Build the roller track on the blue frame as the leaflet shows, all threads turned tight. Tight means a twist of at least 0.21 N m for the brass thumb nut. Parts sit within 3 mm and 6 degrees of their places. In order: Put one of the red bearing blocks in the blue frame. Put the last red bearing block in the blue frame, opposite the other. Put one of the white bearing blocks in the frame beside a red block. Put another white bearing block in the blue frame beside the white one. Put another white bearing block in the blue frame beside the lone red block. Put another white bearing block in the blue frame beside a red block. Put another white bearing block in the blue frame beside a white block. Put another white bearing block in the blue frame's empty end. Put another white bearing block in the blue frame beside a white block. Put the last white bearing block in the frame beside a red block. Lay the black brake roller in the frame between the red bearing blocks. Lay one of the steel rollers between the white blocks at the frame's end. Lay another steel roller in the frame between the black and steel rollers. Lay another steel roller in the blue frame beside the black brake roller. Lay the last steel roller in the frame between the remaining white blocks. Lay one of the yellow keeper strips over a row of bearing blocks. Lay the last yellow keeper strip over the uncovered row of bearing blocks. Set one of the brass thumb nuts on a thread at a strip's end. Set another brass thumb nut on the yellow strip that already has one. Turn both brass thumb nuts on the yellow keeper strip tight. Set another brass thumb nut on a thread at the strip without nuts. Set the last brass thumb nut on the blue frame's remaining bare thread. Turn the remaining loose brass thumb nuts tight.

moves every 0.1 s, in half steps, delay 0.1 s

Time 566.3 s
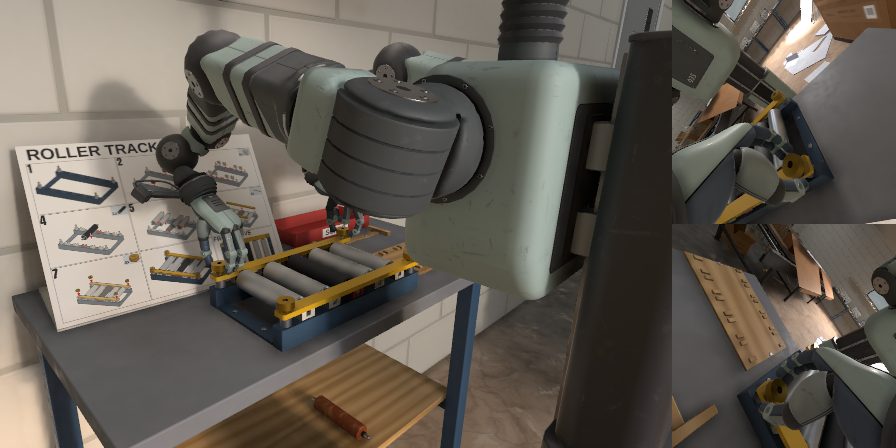C517 R505579488500600500587500451036t513515604i520564605m505564605r492533555e529498468 L452579436501600500413500550036t513485604i520436605m505436605r492466555e465501406

L501500496500500500500
R501498496500500500500
Le497498497
Re501500501 Le493488490
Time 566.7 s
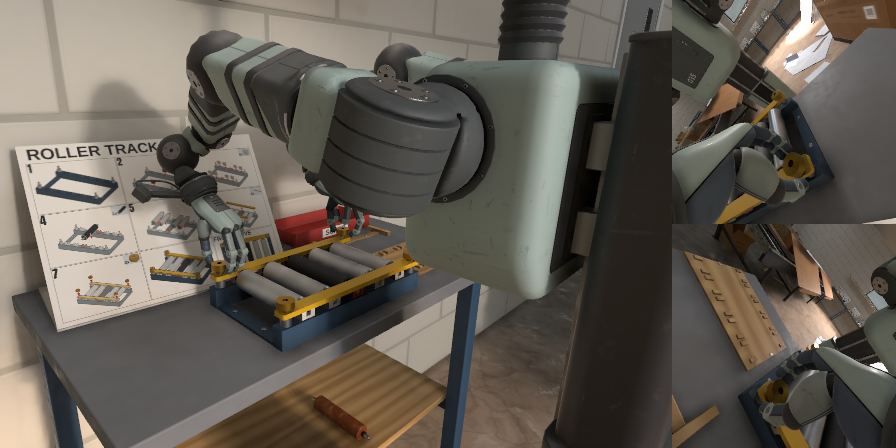C517 R504579488500600500587500451036t513515604i520564605m505564605r492533556e529498468 L452579436501600500413501550036t513485604i520436605m505436605r492466555e464500406

Le489484486
L504498496e493484487
Le496486490
R501498496500502500500t500504500i500496500m500496500 L500498497t500496500i500504500m500504500
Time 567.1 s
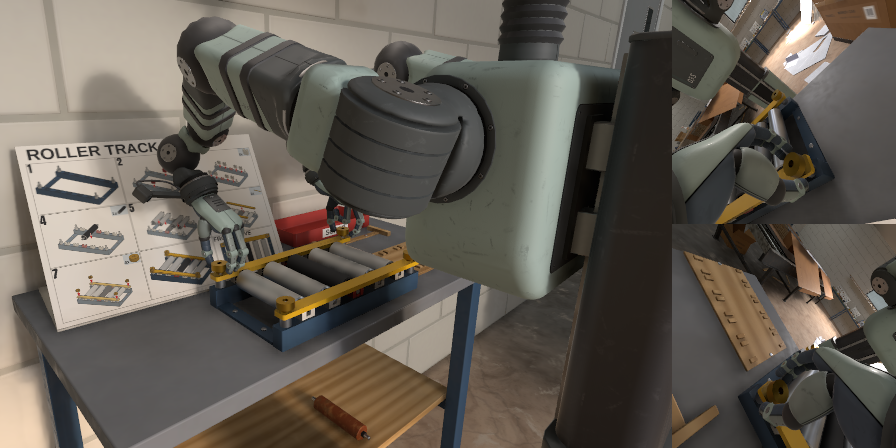C517 R504579488500600500587500451036t513515604i520564605m505564605r492533556e529497468 L452579436501600500414501550036t513485604i520436605m505436605r492466555e462496402

R501498496t500507500i500493500m500493500 L499498496500502500500t500493500i500507500m500507500
R501498496500504500500t500510500i500490500m500490500 L500500497500506500500t500490500i500510500m500510500
R501498499500506500500t500506499i500498499m500498499r500500499 Lt500494499i500503499m500503499
R503498497500510500500t501518495i499492498m500493497r500500498 L501498499501508501500t501483495i499507498m500506497r500500498
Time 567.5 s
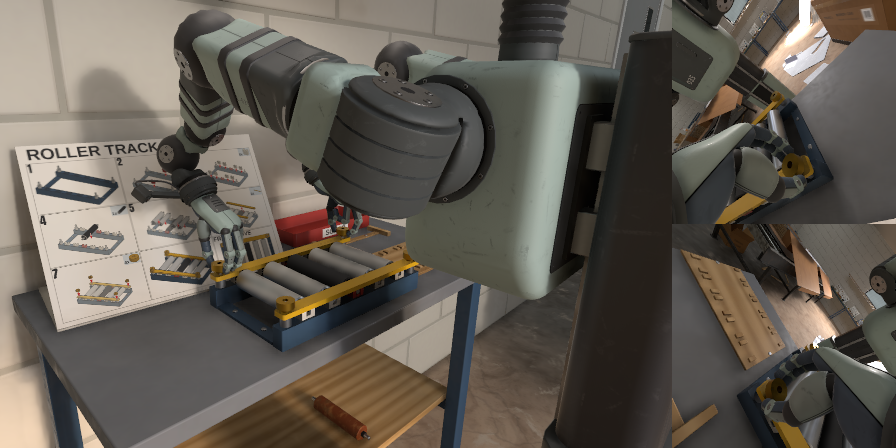C517 R504579487500600500586500449023t513522604i520557605m505557605r492533556e529497469 L451579435500600500415501552023t513479605i520443605m505444605r492466555e463495403

R503498497500516500500t503530488i498486495m500487494r500500497 L503498497500514500500t503471487i498512495m499511494
R503498497500548500500t505534484i498482494m500483493 L503498497500518500500t504466484i498516494m499515493r500500498
R506498497501588501500r500500497 L504498496500516500500t505469485i498516494r500500498
R506498497501614501500t505533483i497480493m499483493 L504496496500514500500t505468485i498519494m500516494r500500498
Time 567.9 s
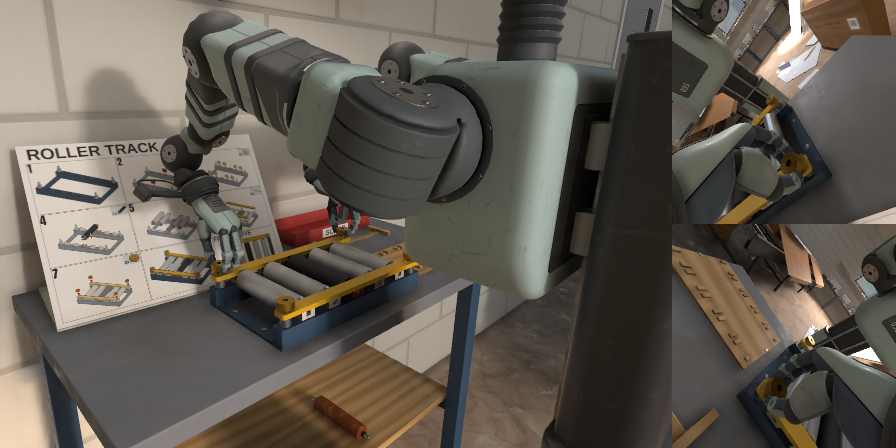C517 R504579488500600500576500435019t512525604i520556605m505556604r492533553e532497472 L451579436501600500419501559018t512475603i519443604m504445604r492466553e465495404

R504498496501622499500i497481493r500500498 L504496496500514500500t505467484r500500498
R503498494500624500500t507532484i497482494m499484493r500500498 L504498496500514500500t504467484r500500498
R503498494500624500500t507530486i497484494m500486494r500500498 L503498494500514500500t502471487i499517494m501512495r500500498
R501498496500622500500t507528488i497486495m500487495r500500498 L501498496500514500500t500478492i499513496m501507497r500500498
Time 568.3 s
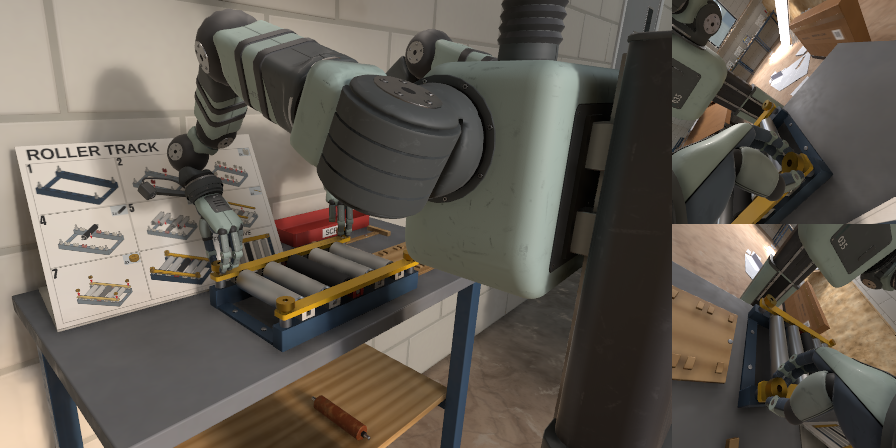C517 R504579488500600500490500401018t511524604i521555605m505555604r492533550e550486482 L452579436500600500427501568018t514476604i519444605m504447604r492466550e469494407

R500498494500622500500t506526489i498487496m499489496r500501498 L501498496500514500500i499512496r500499498
R500498494500624500500t506524490i499488496m499490496 L500498494501514501500t500479492r500499498
R500498494501624499500t505523492m500491497 L500498494503514500500t499485495i499508497m500504498
R500498494501624499500t505522492i498489497m500492497r500501499e530460482 L500498494501514499500i499508498r500499499
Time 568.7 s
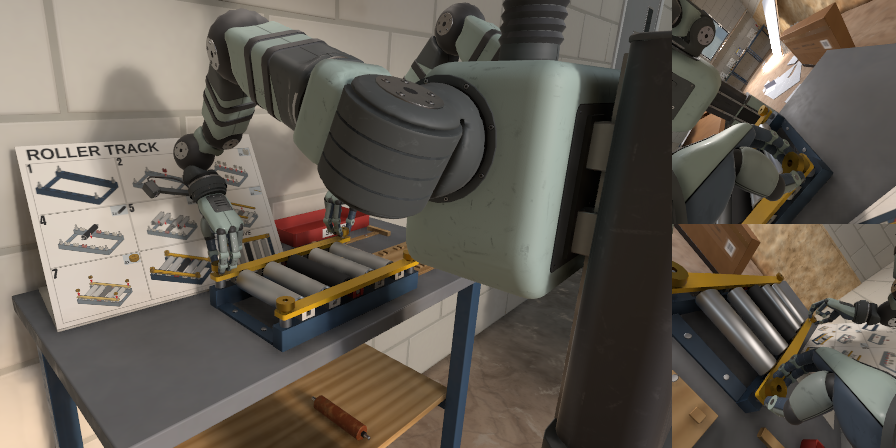C517 R504579488500600500416500446019t512524604i521555605m504555604r492534548e561475481 L452579436500600500434500576018t513476604i520444605m505446604r492465548e471494408

R500498494501622499500 L500498494500514500500t500484495m500505498r500499499
R501498496501614499500t505522492i498490497 L501498496500512500500t501480493i498510497m500507497
R501498496503602500500r499501499e456476453 L501498496500512500500t502474490i498514496m499510496
R501498496503594500500t505522492i498488496 L501498496500510500500t503470487i498516495m499512495
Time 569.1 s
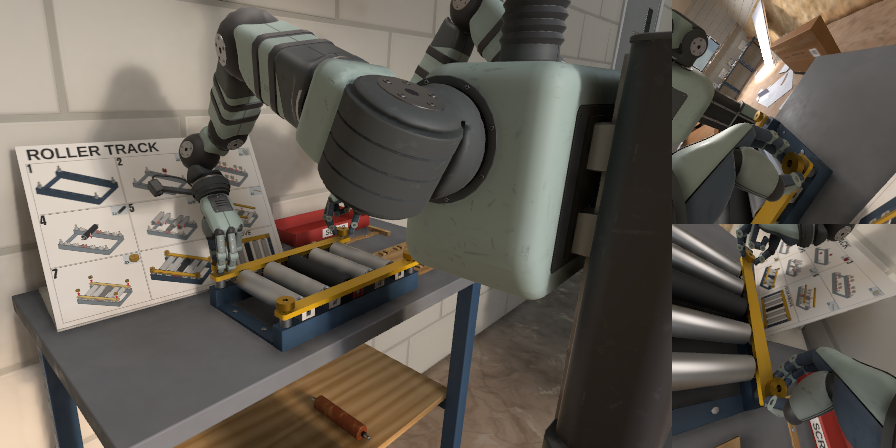C517 R504579488501600499402501518019t512524604i520556605m504555604r492535547e561469476 L452579436500600500441500581019t513477604i520444605m505445604r492464547e473493410

R500498497503590500500t505523491m500491497 L501498496500510500500
R500498497501588499500 L501498496500510500500t503469487i498517494m500513495
R500498497501592499500t505524491i498486496 L500498494500510500500t502476491i498514496m500510497r500499499
R500498500501600499500t505525490m500490496 L500498497500512500500t502477492i498512496m500508497
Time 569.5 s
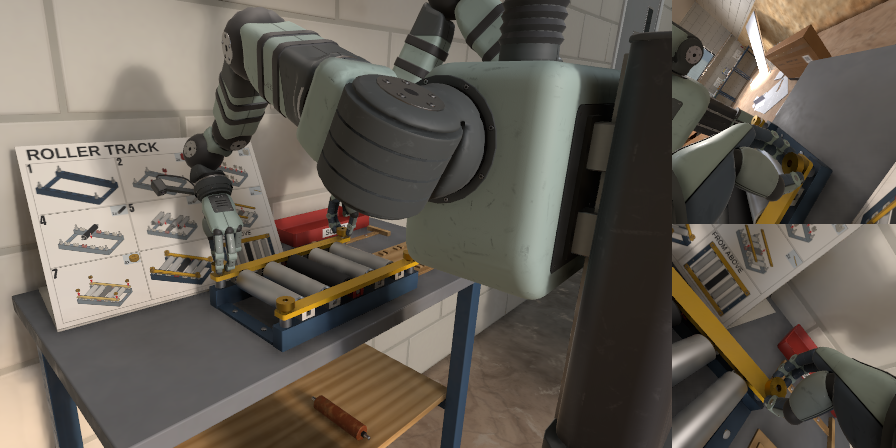C517 R504579487500600499440501580019t513524604i520556605m504555605r491536546e543466458 L452579436501600500448501585018t512476604i521445605m505446604r492464547e476493411

R500498500504610499500 L500498497501512501500
R500498500504616499500t504524491m501492497 L500498497501512501500t503478492
R499496501503622500500t503523491i497487495 L500500497500514500500t502485496i498508498m501505498
R500498503501624499500 L500498497500514500500
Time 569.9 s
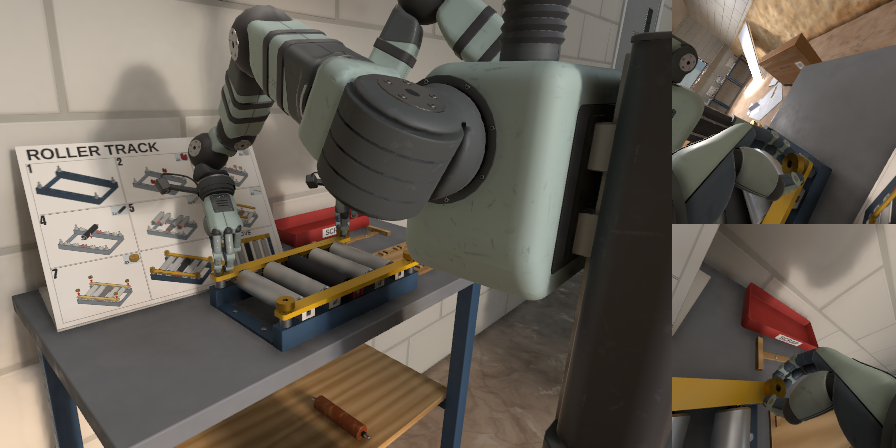C517 R504579487500600499514501599019t514524604i521556605m505554604r491536546e531473448 L452579435500600500456500590018t512477604i520445605m505446605r492463546e478492412

R500498503501624499500t503522492i497489496m500493497 L500498497500514500500t502483495r500500501
R500496503501624499500t504522493i498490497m500494498 L500500497500514500500t502481494i499509497m500506498
R503496503503624500500t505523492m500493497 L500498497500514500500t503480494i499510497
R503496503503624500500t505524491i498489497 L500498497500514500500t503478493i499511497m499508497
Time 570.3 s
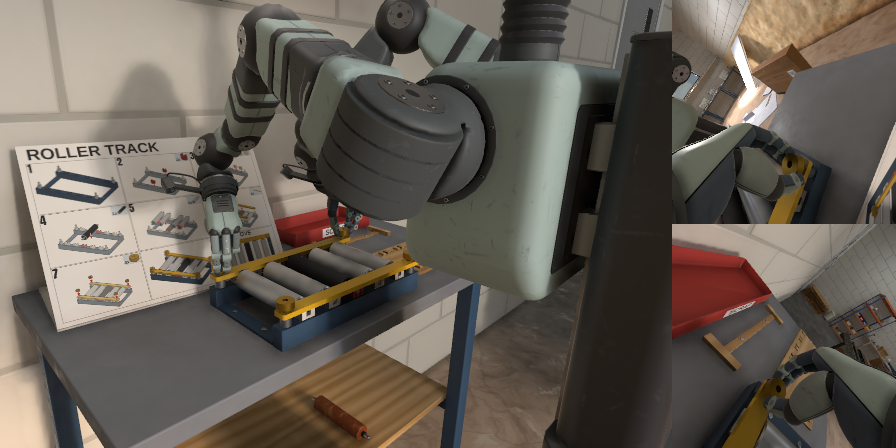C517 R504579487500600499580501560019t512523604i520555605m505554605r491536546e526483451 L452579435501600500464500593019t512477604i520445605m506446605r492463547e480492413

R503496503501624499500 L500498497500514500500t504477492i498512496m499509497
R503498503501626499500t506523492i498490497e493568535 L500498497500514503500
R503498500503624500500 L500498497500514503500
R504498501503624500500e535528575 L500498497500514500500t504478492i499511496
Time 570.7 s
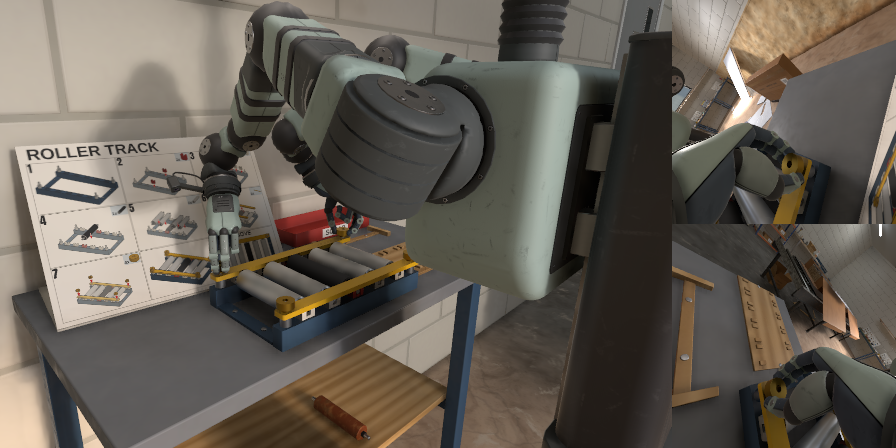C517 R504579487500600500597500475019t512524604i519555605m505555605r491536546e523497458 L452579436501600500474500597018t512477604i520445605m505446605r492463547e482491414

R504498501500616500500e559512593 L500498497500512500500
R506498500500574500500 L500500497501508501500t503479493m500507497
R506496500500528500500
L499498496
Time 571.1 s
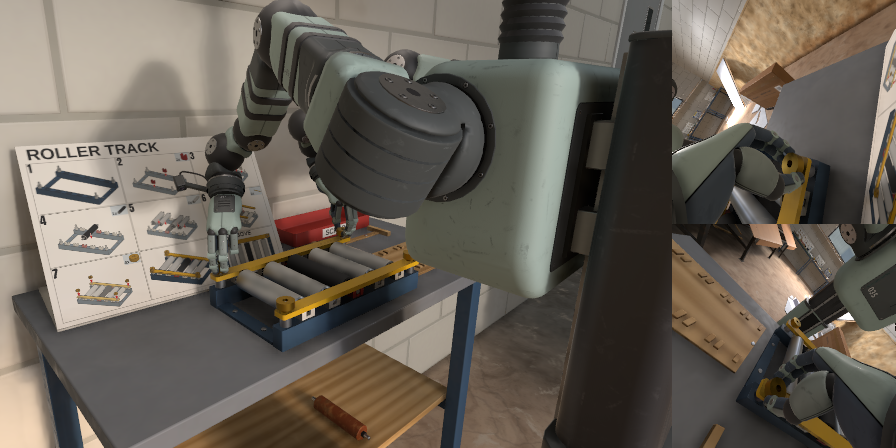C517 R504579487500600500552500415019t512524604i519556605m505555605r491536546e532500474 L452579436500600500483500598018t513476604i520444605m504446605r492463547e484490414

R504498499 L499498496500500500500
hold
Rt504516495i499491497m500494498 Lt502483495i498509498m500506498
R504498499501502501500t501506498i500497499m500498499 L500498497500502500500t501494498i499503499m500502499
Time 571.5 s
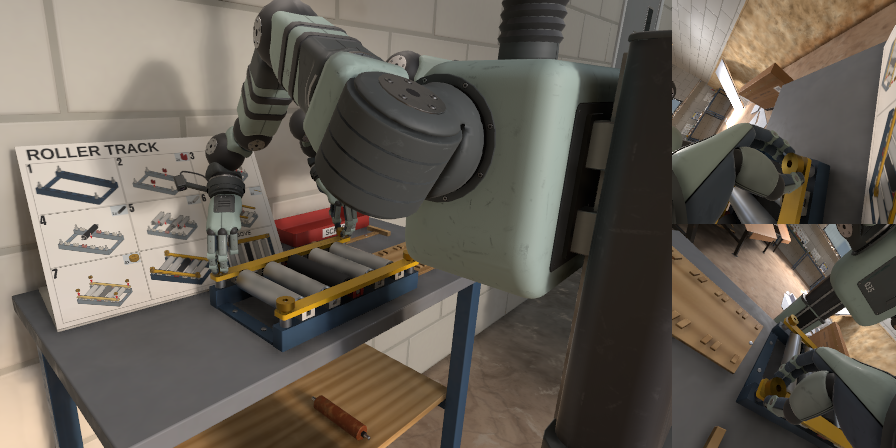C517 R504579487500600499551500414019t513524604i519556605m505555605r491536546e532501474 L452579436501600500483500599018t512477604i520445605m504446605r492463547e485490414

R504500499t500499500i500501500m500501500 Lt500501500i500499500m500499500
R504500499500498500500 L500500497501496501500
R504500499500484500500t501499500i499501500m500501500 L500500497501490501500m500499500
R504500499501444501500i500501500m500501500 L500500497500486500500t500501500i500499500m500499500
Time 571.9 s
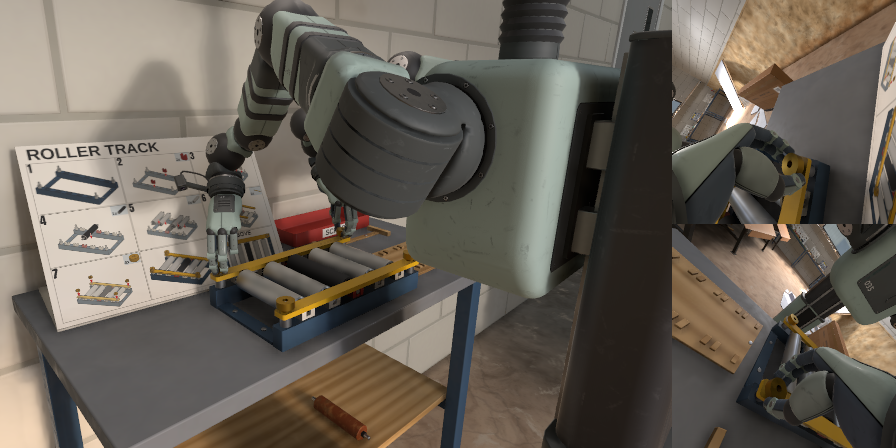C517 R504579487500600499551500414023t512522604i520557605m505557605r491536546e533501474 L452579436500600500483500599022t512479604i520443605m504445605r492463547e484490414

R503500497501406501500t501498500i500503500m500503500 L500500497500486500500t500502500i500497500m500497500
R500498497500388500500t501493500i500506500m500506500r500499503 L500500497500486500500t501507500i500492500m500492500r500501502
R500496497500384500500t500492500i500505500r500499504 L501498496500486500500t501507500i500493500m501492500r500501504
R503496497500384500500t500495500r500499504 L503498497500486500500t500504500i500496500m501495500r500501504
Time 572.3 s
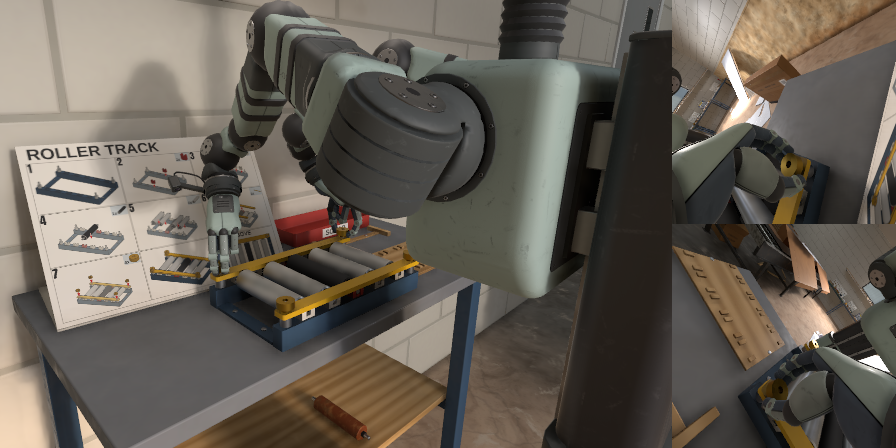C517 R504579488500600500589500455028t513520604i519561605m505560605r491536547e525496462 L451579436500600500473500596028t512481604i520440605m504441605r492463547e482491414

R504498499500384500500m500501500r501499505e494458443 L504498499500486500500t500501500r500501505
R504500499500384500500r501499505e509462475 L503498500500486500500i500501500r500501504
R501500499500384500500e524462510 L503498500500486500500r500501503
R500498500500384500500e534458526 L503498500500486500500r500501502
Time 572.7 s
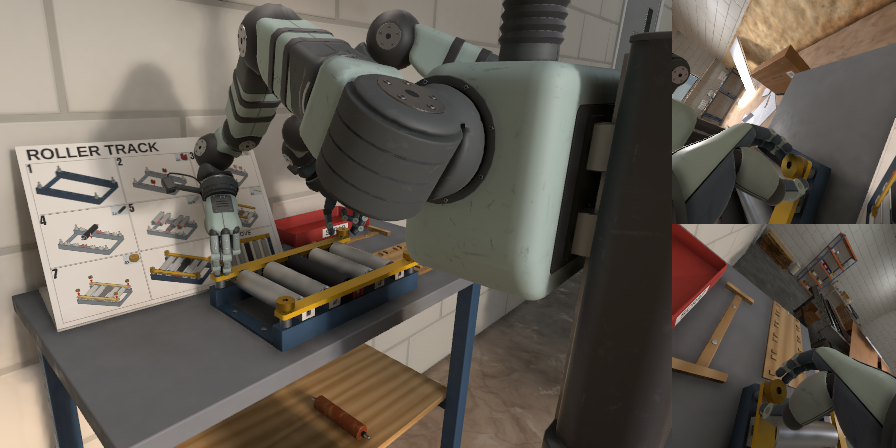C517 R504579487500600499593500538037t513515604i519564605m505564605r492534553e524486451 L451579435500600500463500593036t513485604i520436605m505436605r492465553e479492413

R500498500500384500500r500500501 L501500499500486500500
R501498499500384503500 L501500499500486500500r500501501
R500498497500384503500 L503498497500486500500
R501498496499386501500 L503498497500486500500
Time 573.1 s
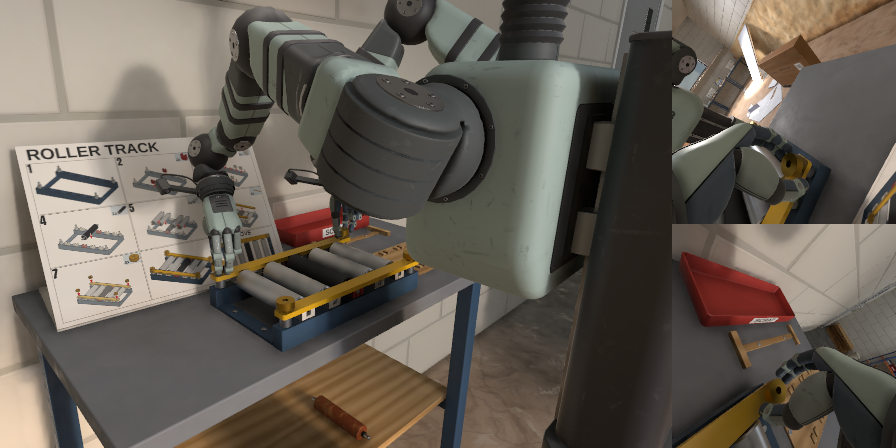C517 R504579487500600500522500597037t513515604i519564605m505564605r492534555e534473454 L451579436501600500453501588036t513485604i520436605m505436605r492466555e476493411

R501500499499388501500 L501500499500486500500
R501500499499392501500 L501500499501486501500
R501500499500400503500e569484561 L503498500501488501500
R501498499500404503500e561488550 L501498499500488500500
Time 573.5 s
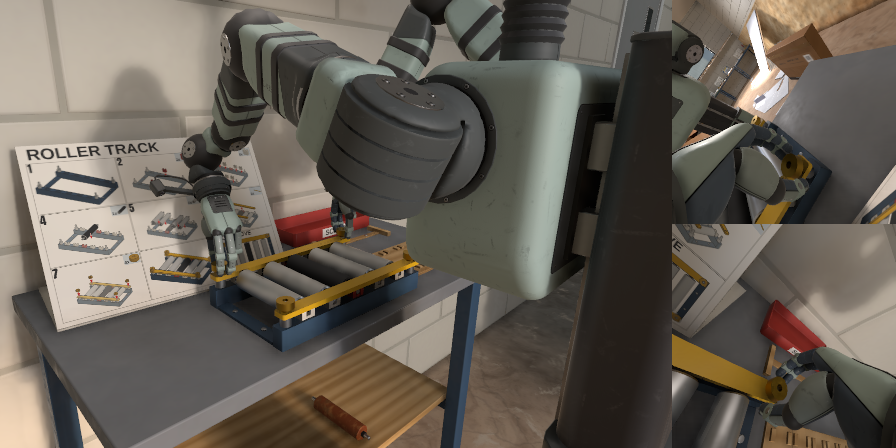C517 R504580487501600499446501584037t513515604i519564605m505564605r492534555e547467464 L451579435500600500444500583036t513485604i520436605m505436605r492466555e474493410

R500496500500408503500 L503498497500488500500
R500496500499408501500 L501498496500488500500
R500500500499402501500 L501500499500488500500
R500500500499394501500 L501500499500488500500
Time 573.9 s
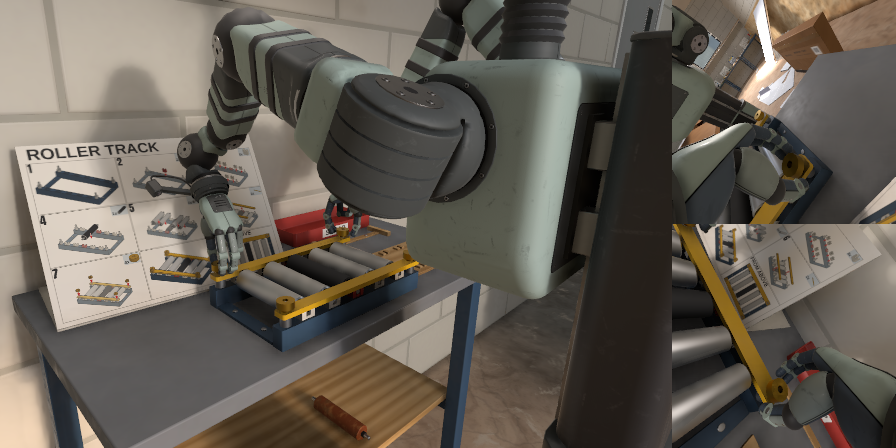C517 R504579487501600500405501532037t513515604i519564605m505564605r492534555e561469476 L452579435500600500437500577036t513485604i520436605m505436605r492466555e471494409

R499500501499388501500 L500500497500486500500
R500498500500384500500 L501498496500486500500
R501498499500382500500 L501498496500486500500
R501500499500382500500 L500498497500486500500
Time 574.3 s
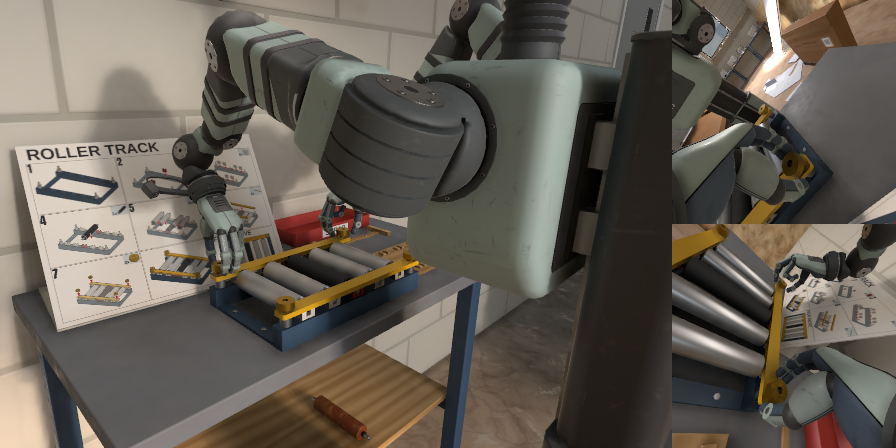C517 R504579487500600500407500462037t513515604i519564605m505564605r492534555e563474482 L452579436500600500430500572036t513485604i520436605m505436605r492466555e470495408

R501500499499384501500 L500500497500486500500
R501498499499384501500 L500500497500486500500
R503498497500384500500 L501500496500486500500e493514499
R503500497500384500500 L501498496500486500500
